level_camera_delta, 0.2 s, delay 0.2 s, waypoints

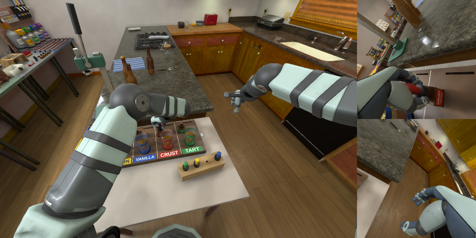R 257 391 456, 0 100 0, 22 0 98, 46, tips 12 10 104, 20 68 106, 6 68 106, -9 34 55. L -104 547 476, -1 100 0, 88 0 -48, 22, tips 13 -22 104, 20 -56 105, 5 -56 105, -8 -36 47. Base. Camera 642, 0 71 70, 100 0 0

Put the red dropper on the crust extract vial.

R500500500t500500500i500501500m500500500r500500500 L500505501499501501486t502484495i499507498m500507497r500500500 B500500500
